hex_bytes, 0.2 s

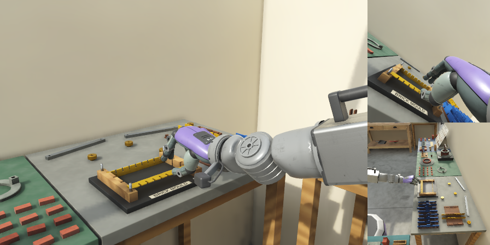R -28 265 625, -43 74 52, -47 -67 57, 21, tips 15 29 122, 24 65 123, 6 65 123, -8 31 78, -18 32 70. Base. Camera 337, 0 27 96, 100 1 0

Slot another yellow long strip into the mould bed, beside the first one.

8167CA8677A67F97F7C77800800800800800800800800800800800800800800800800800800
